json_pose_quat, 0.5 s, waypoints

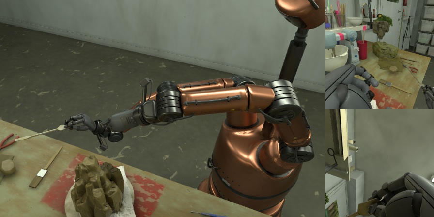R 779 -262 985, 100 -3 7, -7 2 100, 0, tips 12 35 104, 21 44 105, 4 45 105, -8 35 48. L 623 -28 1178, 15 -75 -65, -98 -20 1, 26, tips 14 -13 90, 13 -66 91, 5 -37 62, -8 -34 55. Camera 709 615 1790, -27 -69 -67, -93 37 -1
{"right": {"position": [0.779, -0.262, 0.985], "rotation": [0.530, 0.487, 0.479, 0.503], "gripper": 0.000, "thumb": [0.012, 0.035, 0.104], "index": [0.021, 0.044, 0.105], "middle": [0.004, 0.045, 0.105], "ring": [-0.008, 0.035, 0.048]}, "left": {"position": [0.623, -0.028, 1.178], "rotation": [0.269, 0.703, -0.573, 0.324], "gripper": 0.026, "thumb": [0.014, -0.013, 0.090], "index": [0.013, -0.066, 0.091], "middle": [0.005, -0.037, 0.062], "ring": [-0.008, -0.034, 0.055]}}

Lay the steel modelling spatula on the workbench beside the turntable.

{"right": {"position": [0.794, -0.225, 1.035], "rotation": [0.561, 0.459, 0.575, 0.379], "thumb": [0.018, 0.064, 0.088], "index": [0.016, 0.028, 0.097], "middle": [0.004, 0.030, 0.096]}, "left": {"position": [0.624, -0.028, 1.178], "rotation": [0.273, 0.699, -0.576, 0.324], "thumb": [0.013, -0.012, 0.090], "middle": [0.005, -0.036, 0.063], "ring": [-0.008, -0.034, 0.056]}}
